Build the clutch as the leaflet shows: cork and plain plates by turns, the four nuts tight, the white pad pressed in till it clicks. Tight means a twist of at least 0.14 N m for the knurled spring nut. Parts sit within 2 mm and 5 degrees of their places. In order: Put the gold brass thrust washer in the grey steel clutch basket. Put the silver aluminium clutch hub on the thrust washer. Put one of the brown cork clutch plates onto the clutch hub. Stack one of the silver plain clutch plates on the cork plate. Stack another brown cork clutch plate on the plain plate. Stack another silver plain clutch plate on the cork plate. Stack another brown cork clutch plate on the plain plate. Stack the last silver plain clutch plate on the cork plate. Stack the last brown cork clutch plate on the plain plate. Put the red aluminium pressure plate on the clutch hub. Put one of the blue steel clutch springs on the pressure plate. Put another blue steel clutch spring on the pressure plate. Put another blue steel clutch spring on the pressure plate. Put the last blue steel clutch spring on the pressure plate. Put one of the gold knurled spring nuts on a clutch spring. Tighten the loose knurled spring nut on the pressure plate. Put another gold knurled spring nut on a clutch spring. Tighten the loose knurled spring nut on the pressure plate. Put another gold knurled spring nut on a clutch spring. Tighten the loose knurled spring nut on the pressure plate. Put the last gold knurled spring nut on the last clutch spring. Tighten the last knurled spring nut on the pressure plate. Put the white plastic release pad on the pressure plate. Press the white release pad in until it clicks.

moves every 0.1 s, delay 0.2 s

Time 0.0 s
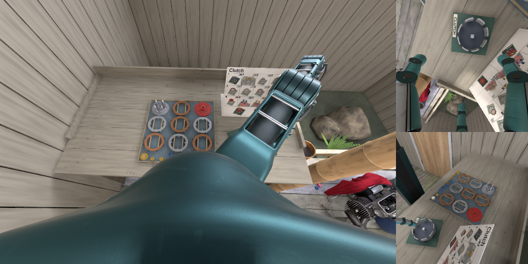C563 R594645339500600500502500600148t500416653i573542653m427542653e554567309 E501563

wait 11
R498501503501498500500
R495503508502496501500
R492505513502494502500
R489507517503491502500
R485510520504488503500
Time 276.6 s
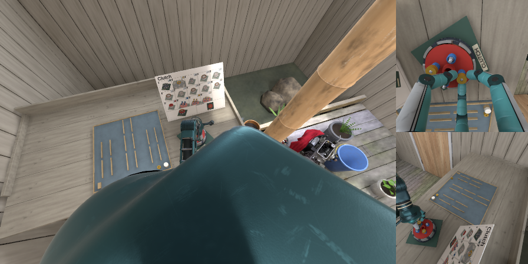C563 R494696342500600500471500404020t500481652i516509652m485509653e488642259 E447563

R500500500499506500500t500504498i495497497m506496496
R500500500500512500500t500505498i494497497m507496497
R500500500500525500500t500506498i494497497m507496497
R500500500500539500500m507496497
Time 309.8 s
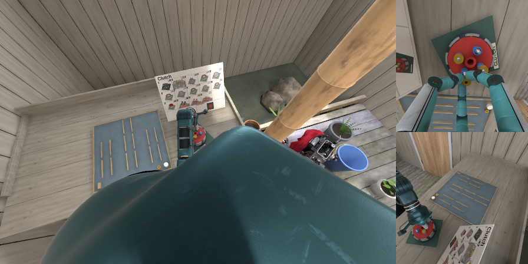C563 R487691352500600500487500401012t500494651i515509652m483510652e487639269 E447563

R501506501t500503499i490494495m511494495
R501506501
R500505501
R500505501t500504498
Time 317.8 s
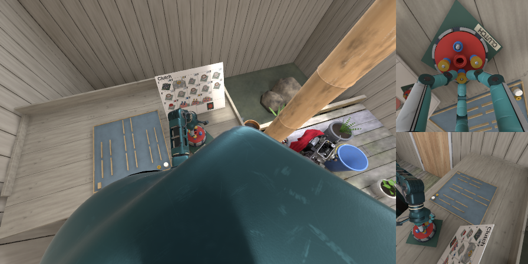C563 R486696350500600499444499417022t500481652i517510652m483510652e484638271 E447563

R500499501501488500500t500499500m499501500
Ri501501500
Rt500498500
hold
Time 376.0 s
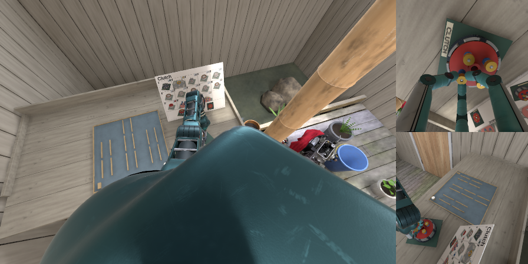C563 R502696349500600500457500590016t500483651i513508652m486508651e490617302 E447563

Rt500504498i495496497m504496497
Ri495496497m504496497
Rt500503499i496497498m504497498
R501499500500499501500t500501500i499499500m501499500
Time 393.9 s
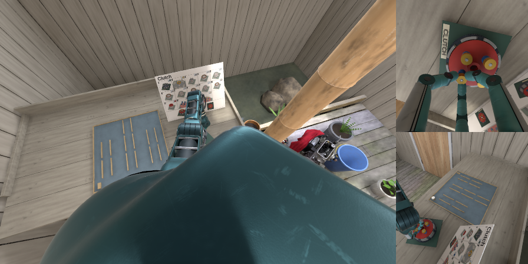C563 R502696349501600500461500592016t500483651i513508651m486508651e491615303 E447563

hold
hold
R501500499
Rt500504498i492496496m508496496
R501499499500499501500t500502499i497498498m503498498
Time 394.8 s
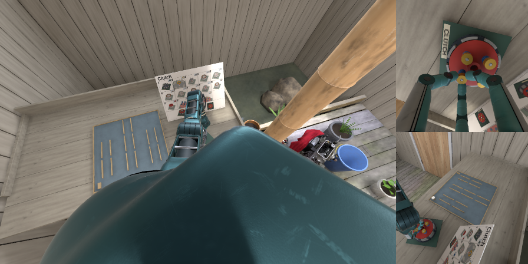C563 R502696349501600500459500591018t500482651i515509652m485509651e491616303 E447563

R499501499500449500500
R500501499500449500500t500501500
R500500499501449500500
R500500499501449500500
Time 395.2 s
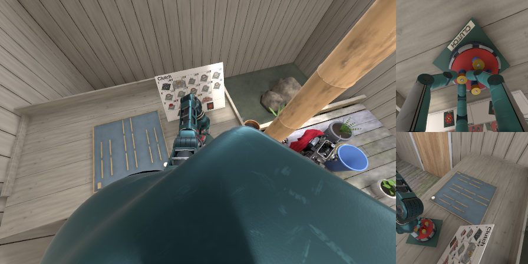C563 R502696349500600500412500547020t500481651i515509652m484509651e487625293 E447563

R500500499500449499500
R500500499500449500500
R500500500500449500500
R500501500501449500500
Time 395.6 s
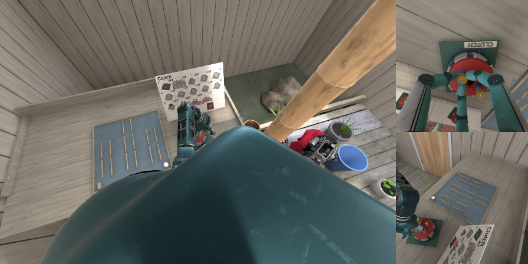C563 R502696349500600500404500473020t500482651i515509651m484509652e487635279 E447563

R500501499501450500500
R500500499501467500500
R500500500501487500500
hold
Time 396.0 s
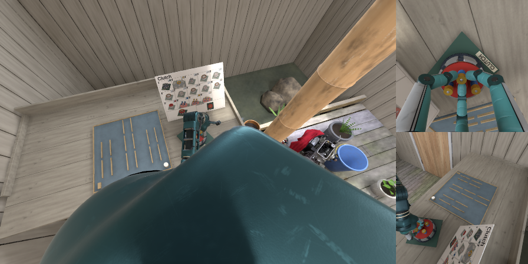C563 R502696349500600500449500414020t500482651i515509651m484509651e489639268 E447563

hold
hold
Rt500501499
Rt500498501i502501501m502499501
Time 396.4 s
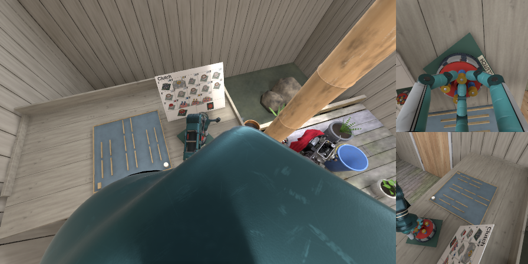C563 R502696349500600501459501409020t500482651i515509651m484509651e490640267 E447563

Rt500497501
Rm503498501
R500500500499501500500t500502499i497498498m503499498
R500500500499503500500t500506498i492495497m506496496
R501500500500507500500t500508497i489494495m509495494
R501499500500516500500t500504499i495497498m505497497
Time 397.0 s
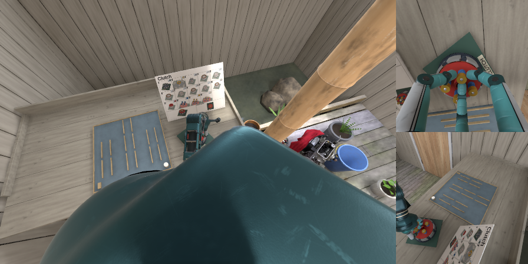C563 R502696349500600500459500409021t500480652i516509652m485508653e490640267 E447563

R500499500500531500500
R500500500500544500500
R500500500500549500500t500504498m506496497
R500499501500550500500t500505498i495497497m507496496
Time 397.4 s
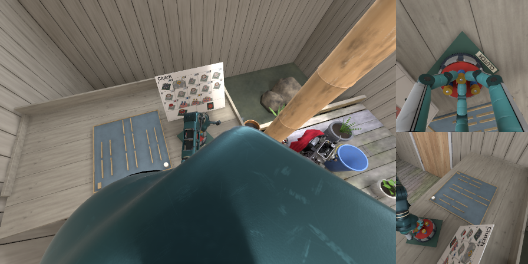C563 R502696349500600500436500423017t500482652i513508651m486508652e489639269 E447563

R500499501500549500500i494497497m509495496
R500499500500549500500t500505497i493496496m509494495
R501499500499549500500
R501499500499549500500i493497497
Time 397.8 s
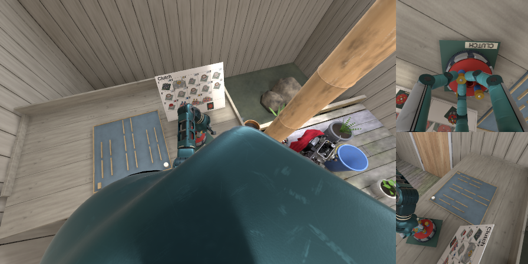C563 R502696349499600500401499486017t500482651i513508651m486508651e487634280 E447563

R501499500499550500500t500505498i493497497
R501499500500549500500
R501499500500549500500i492497496
R501499499500542501500i492497496
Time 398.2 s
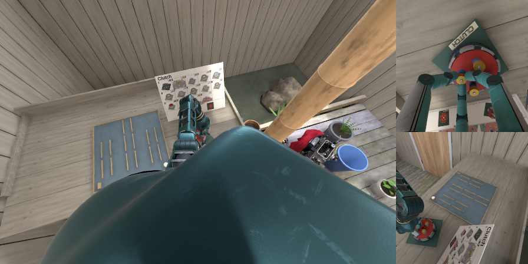C563 R502696349500600500417500556016t500483651i513508651m486508651e488624294 E447563

R501499499499523501500i492497496
Ri492497496
Ri491497496m508495496
Ri491497496
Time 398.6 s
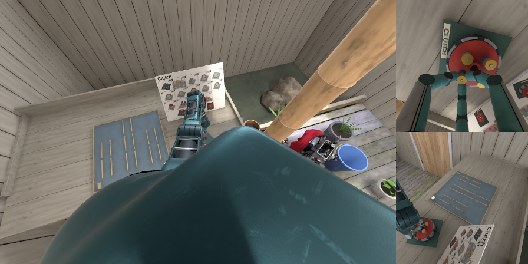C563 R502696349501600500460500592016t500483651i514508651m486508651e491615303 E447563

Rt500503499i495498498m505497498
R501500499501499501500t500501500i499500500m501499500
R500500499501490501500t500499500i501500500m499500500
R500500500501470500500t500499500
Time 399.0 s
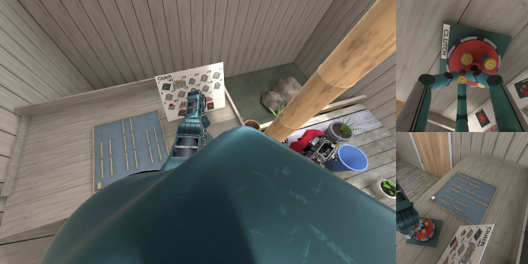C563 R502696349500600499461501592017t500483651i514508651m486508652e492614304 E447563

R499500500500454500500
R499501499500449500500
R499501499500448500500
R500500499500448500500
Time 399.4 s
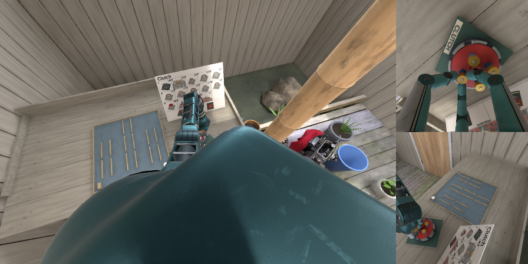C563 R502696349500600500429500570020t500482651i516509652m484509652e488621297 E447563

R500500500501448500500t500501500m501499499
R500501500501448500500
R499501499501448500500
R499500499501448500500
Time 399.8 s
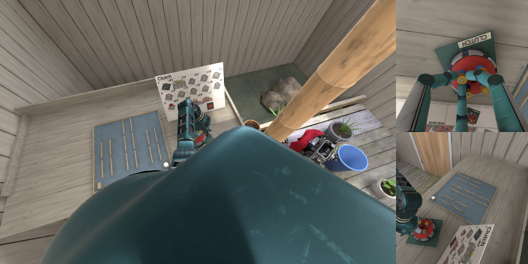C563 R502696349500600499400500500020t500482651i515509651m484509652e487632283 E447563

R499500500501448501500m502499499
R500501500501448501500
R500500501501456501500t500501499
R499500501502476501500m502499499
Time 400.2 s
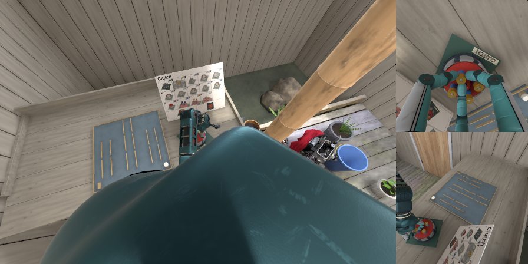C563 R502696349500600499429499430020t500482652i515509651m484509651e488638271 E447563

R499500501
hold
Rt500502499m502499499
R500500500500500500500
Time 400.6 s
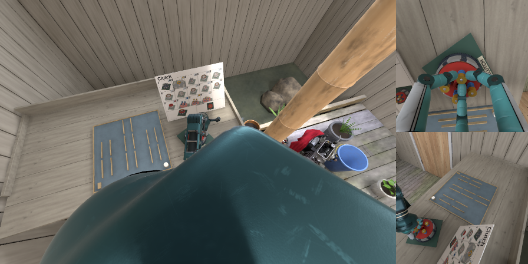C563 R502696349500600500463500407019t500482651i515509651m484509651e490640267 E447563

Rt500499500m501499500
Rt500506497i490494495m510494495
R499500500500501500500t500512494i483490490m517490490
Rt500510496i487493493m513492493
R500499500500502500500t500511495i486492491m515491491
R500499500500505500500
R500500500500510500500i486492492
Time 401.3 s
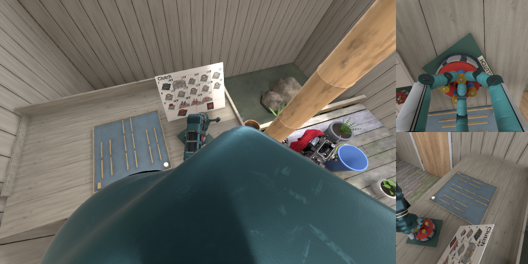C563 R502696349500600500462500408016t500483650i513508650m486508650e490640267 E447563

R500500500500524500500
R500499500500539500500
R500499500500547500500t500512494i485491491m516490490
R500500501500550500500t500514493i483490489m518489488
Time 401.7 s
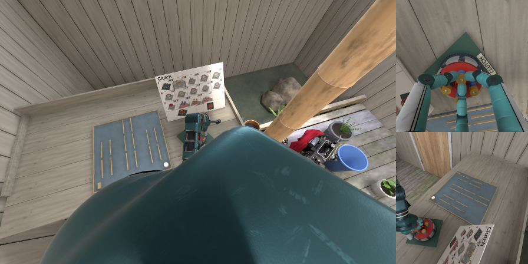C563 R502696349500600500445500417016t500483650i513507650m486508650e489639268 E447563

R500500501500551500500t500516492i481489487m521487486
R500499500500550500500t500517491i480488486m522487485
R500499500499550500500m522487485
R500499501499550500500m522486485
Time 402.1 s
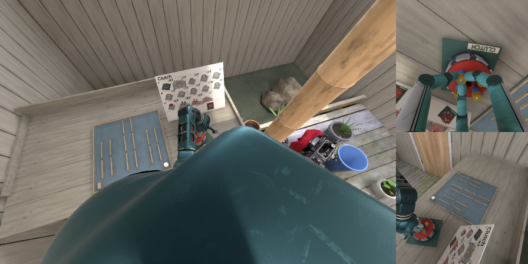C563 R502696349500600501403500475015t500484650i513507650m486508650e487635278 E447563

R500499501500550500500
R501499500500550500500
R501499500500550501500
R501499500500548501500
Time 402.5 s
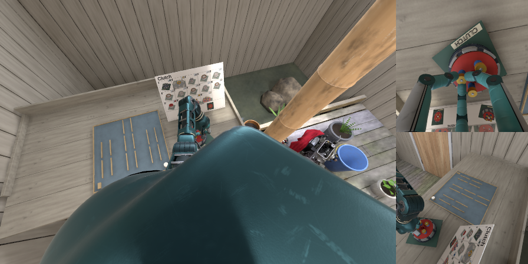C563 R502696349500600500412500548015t500484650i513507650m486508650e487626292 E447563

R501499499500533501500
R501499499500514501500
hold
hold
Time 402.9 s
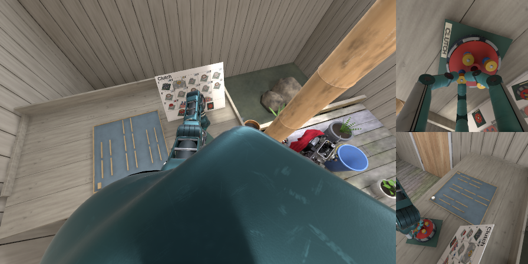C563 R502696349501600500458500591015t500484650i513507650m486508650e491616302 E447563

R500499499500500500500
hold
hold
Rm521486485
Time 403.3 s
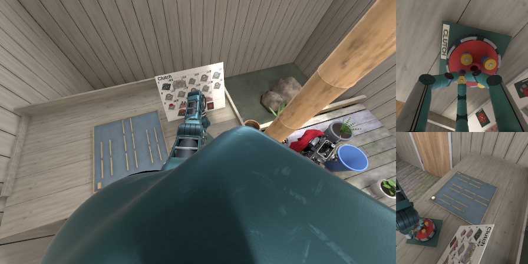C563 R502696349501600500461500592015t500484650i513507650m486508650e492615303 E447563

Rt500515492i480488487m520487486
R501499499501499501500t500507497i490494495m510493495
R501499500500497501500t500499500i500500501m501500500
R501500500500484501500i500500499m499500500
R500500500501464501500i499500499
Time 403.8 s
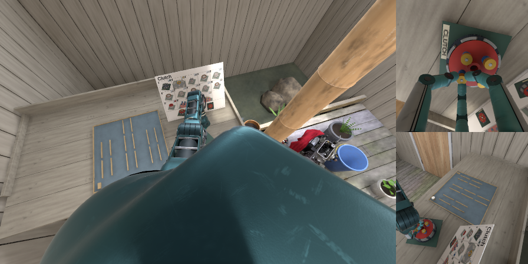C563 R502696348501600500461500592015t500484650i513508651m486508651e491616303 E447563

R500501499501451500500
R499500499500447499500
R499500499500447499500
R500501500500447500500t500501500i497498499m502499499
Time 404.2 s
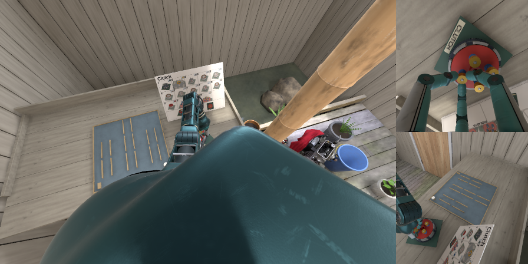C563 R502696349499600500424499566019t500482650i515509651m485509651e488622296 E447563

R500501500501447500500
R500500500501447500500m503498499
R500500499500447500500i497498498
R500500499500447500500t500502499m503498499
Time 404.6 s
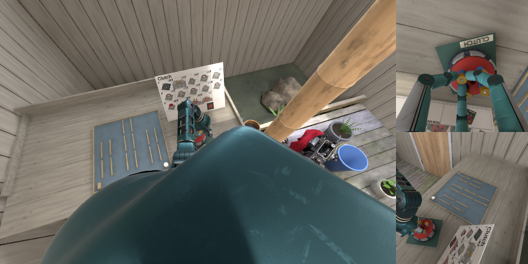C563 R502696349500600500400500492019t500482651i515508651m484509651e487633282 E447563

R500501500501447501500
R500501500501447501500
R500500500501461500500m504498498
R500500500501482500500
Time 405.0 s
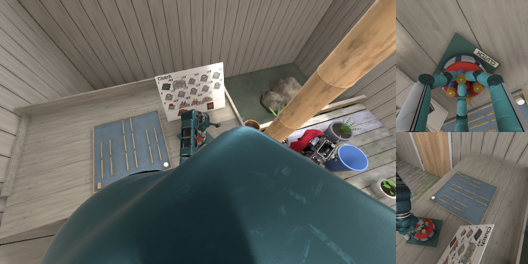C563 R502696349500600499436499423018t500482651i514508650m485509651e489639270 E447563

hold
Rt500503498
Ri497498498
Rm504498498
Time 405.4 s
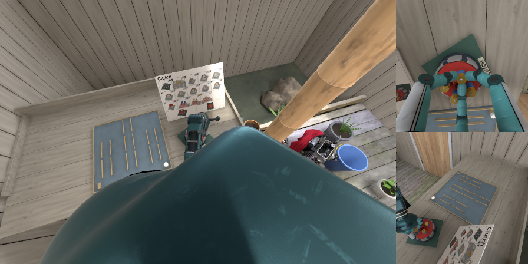C563 R502696349500600500467500406018t500482651i514508650m485509651e490640266 E447563

Rt500500501i497499499
Rt500507498i489494495m512493494
R500500500500501500500t500515493i480489488m521488487
Rt500517491i479488486m523487485
R500500500500503500500
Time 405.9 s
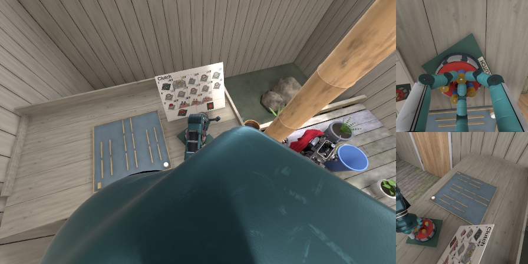C563 R502696349500600500467500406016t500483651i513508650m486508650e490640266 E447563

R500500500500506500500
R500500500500513500500
R500500500500529500500m521487486
R500500500499543500500
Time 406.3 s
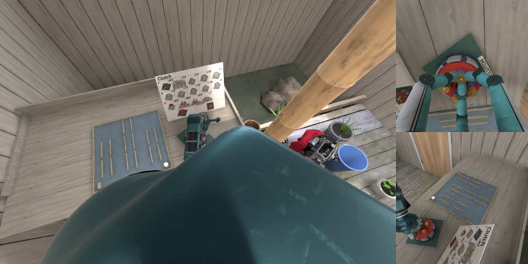C563 R502696349500600500460500408014t500484650i513507650m486508650e490640267 E447563

R500500500500550500500
R500500500500551500500
R500499500500551500500
R500499500499551500500
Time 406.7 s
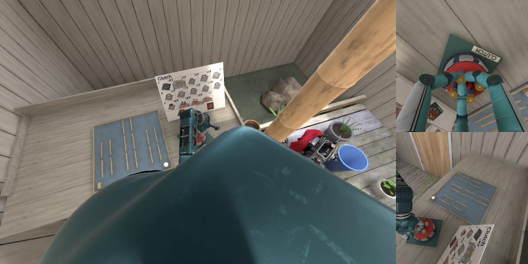C563 R502696349500600500413500451014t500484650i512507650m486508650e488637272 E447563

R500499500499552500500
R500499500500551500500
R501499500500551500500
R501499500499551500500
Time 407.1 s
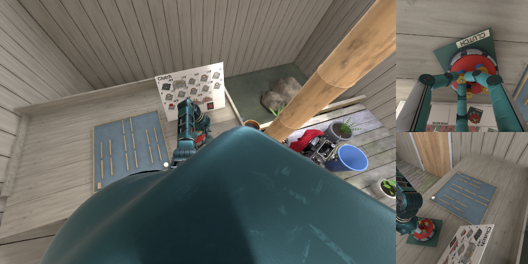C563 R502696349500600500403500525014t500484650i512507650m486508650e487630286 E447563

R501499500499551500500
R501499500500546500500
R501499499500528501500
hold
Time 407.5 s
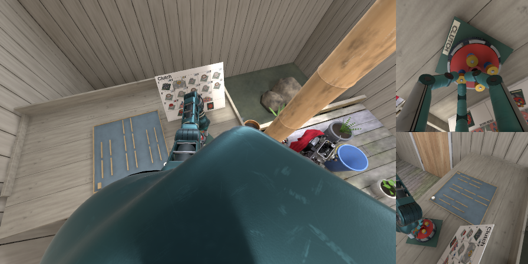C563 R502696349501600500447500585014t500484650i513507650m486508650e489619299 E447563

hold
R500499499500500500500
hold
hold
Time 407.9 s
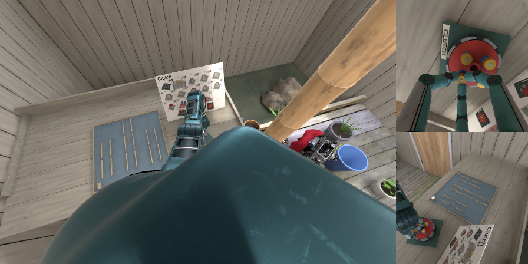C563 R502696348500600500461500592014t500484650i513507650m486508650e492615303 E447563

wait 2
R501500499501498500500t500509495i488493493m512492493
R501500500501494500500t500501500i499499500m501499500
R501500500500475501500t500499500i501500500m499500500
R500500500500456501500
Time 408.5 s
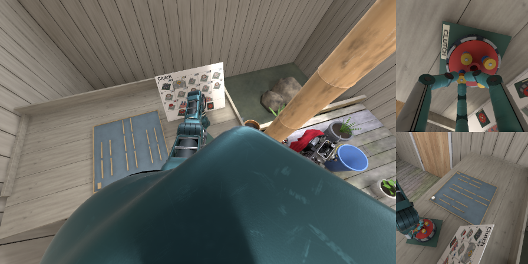C563 R502696348500600500461500592015t500484650i513507650m486508650e491615303 E447563

R500500500501447500500i499499499
R499500499501445499500
R499500499501445499500m502499499
R500501500500446500500t500501500i498499499
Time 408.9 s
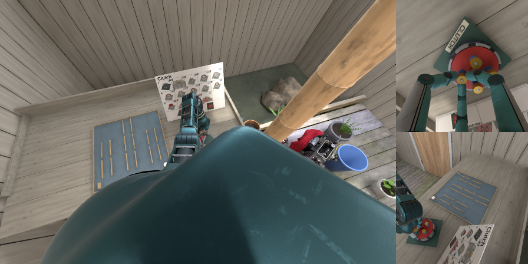C563 R502696349499600500419499558019t500482651i515509651m484509651e488624295 E447563

R500501500500446500500i497499499m503498499
R500500500501445500500
R500500499501445500500
R500500499501446500500t500502499m504498499
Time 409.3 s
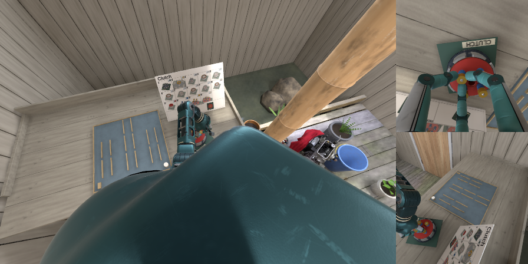C563 R502696349500600499402499481018t500482651i514508650m484509651e487634280 E447563

R499500500501447501500i497498499m504498498
R500500501501450501500
R500500501502467501500m504498498
Rt500503498
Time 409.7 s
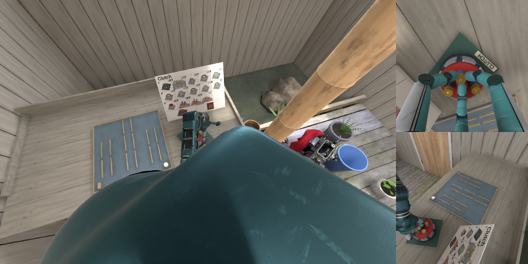C563 R502696349501600499446499416018t500482651i513508650m485509651e489639269 E447563

Rt500504498m505497498
R499500501
Rt500499501i500500501m502499500
Rt500504498i493496497m508496496
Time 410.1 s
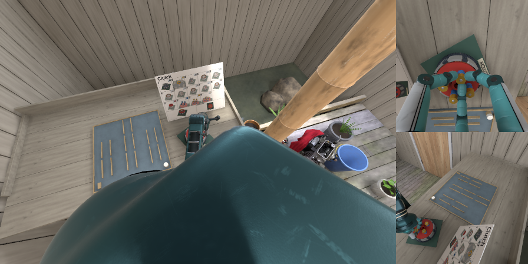C563 R502696349500600500473500404017t500482650i513508650m485509651e490640266 E447563

Rt500511496i486492492m515491492
R499501500500501500500t500512495i484491491m516491491
R499500500500502500500t500513493i483490489m517490489
R499500500500505500500t500515492i481489488m519489488
R500500501500510500500t500517491i480488486m522487486
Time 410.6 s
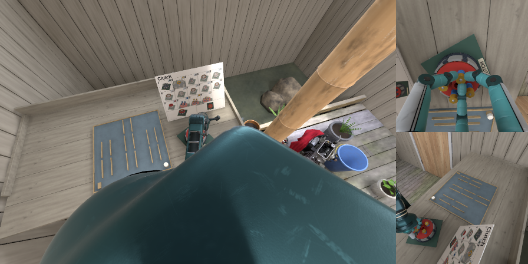C563 R502696349500600500472500404015t500482651i512507650m486508651e490640266 E447563

R499500501499524500500t500512494i486491491m516491491
R499500500499539500500t500513493i485491490m517490490
R500500501500547500500t500516492i483489488m519489488
R500500501500548500500t500518491i481488486m521487486
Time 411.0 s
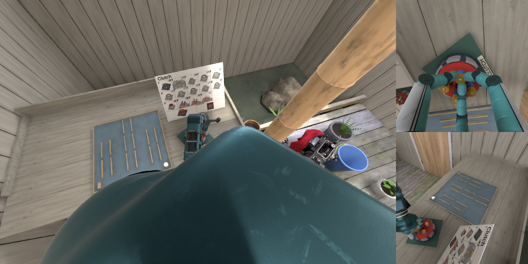C563 R502696349500600500454500411015t500482651i511507650m486508651e490639267 E447563

R500500501500548499500i481488486
R500500501500549499500i481488487
R501499501499549500500i481488487m521487486
R501499500499548500500
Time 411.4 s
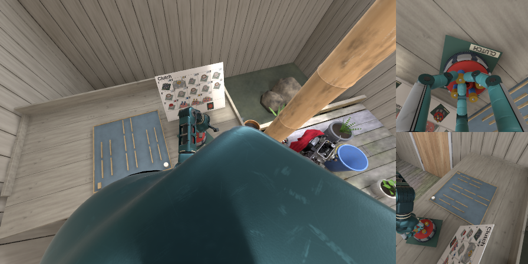C563 R502696349499600500408500461014t500482651i511506650m486508651e487636276 E447563

R501499500499548500500
R501499500499546500500
R502499499499530500500
R502499499499512500500
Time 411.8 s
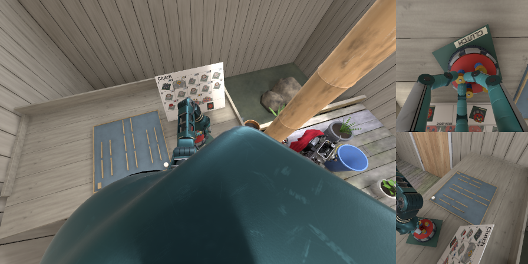C563 R502696349499600501405499532014t500482651i511506650m486508651e487628289 E447563

hold
Ri481488487m521487486
R501499499500502500500i481488487m521486486
R501499499500510500500i481488487m521486486
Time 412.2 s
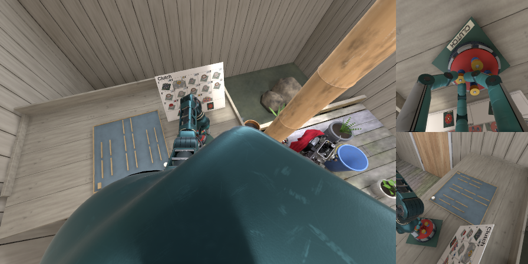C563 R502696349500600500417500556014t500482651i511506650m486508651e488624294 E447563

R502499499499518500500i482488487m520486486
R502499499499515500500i482487487m521486486
Ri481487487m520486486
Ri482487487m520486486
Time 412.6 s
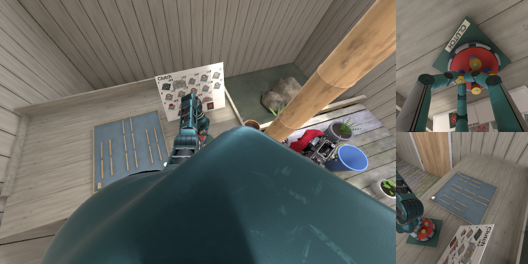C563 R502696349500600500425500566014t500483651i511506650m486508651e488622296 E447563

Ri482487487m520486486
R502499499500502500500i482487487m520486486
R502499499500510500500i482487487m520486486
R502499499500519500500i482487487m520486486
